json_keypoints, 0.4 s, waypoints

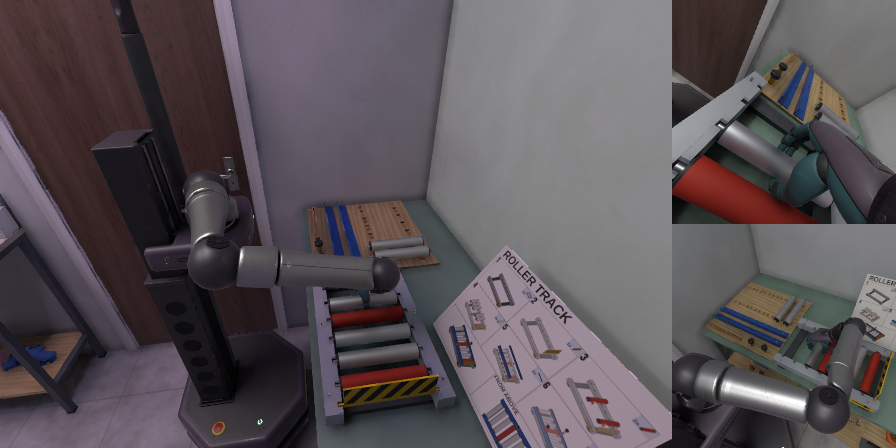R 467 -195 57, -1 4 -100, 0 100 4, 40, tips 15 19 124, 23 74 126, 6 74 125, -10 40 62, -22 40 57. Base. Camera 325 -833 745, 9 83 -55, 99 -13 -3
{"arm": {"points": [468.6, -199.0, 177.3, 466.8, -224.6, 56.3, 466.9, -164.7, 58.4], "thumb": [14.7, 18.8, 124.3], "index": [23.3, 73.7, 125.5], "middle": [6.3, 73.8, 125.2], "ring": [-9.9, 40.3, 61.7], "little": [-21.8, 39.8, 56.7]}, "base": [0.0, 0.0, 0.000]}

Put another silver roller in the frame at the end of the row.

{"arm": {"points": [483.6, -175.9, 232.8, 481.8, -202.7, 111.7, 482.9, -139.8, 114.0], "thumb": [14.7, 17.1, 124.3], "index": [23.3, 76.6, 125.5], "middle": [6.3, 76.7, 125.1], "ring": [-9.9, 39.8, 65.0], "little": [-20.7, 38.7, 58.4]}, "base": [-0.1, 0.1, 0.000]}
